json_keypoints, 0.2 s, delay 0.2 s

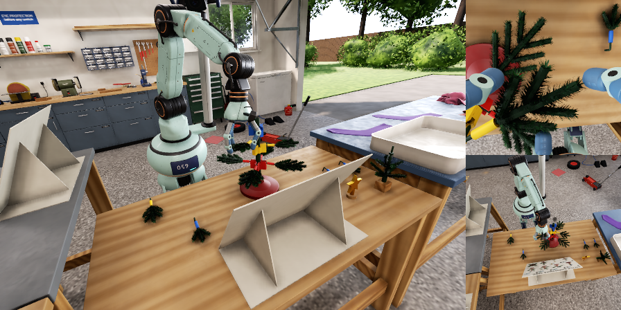R 448 115 254, 6 -11 -99, -52 -85 7, 79, tips 0 -48 146, 41 24 146, -41 24 146. Base. Camera 1039 -180 537, -82 38 -43, 45 89 -8
{"arm": {"points": [441.5, 128.4, 373.3, 474.3, 157.1, 250.9, 422.5, 72.8, 257.5], "thumb": [0.0, -47.7, 146.3], "index": [41.5, 24.0, 146.2], "middle": [-40.8, 23.7, 146.3]}, "base": [0.0, 0.0, 0.000]}

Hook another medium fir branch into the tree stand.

{"arm": {"points": [435.3, 139.5, 364.6, 464.2, 161.9, 242.8, 420.2, 90.2, 248.3], "thumb": [0.0, -40.8, 145.5], "index": [30.5, 19.3, 144.5], "middle": [-29.9, 19.0, 144.5]}, "base": [-0.1, 0.2, 0.000]}
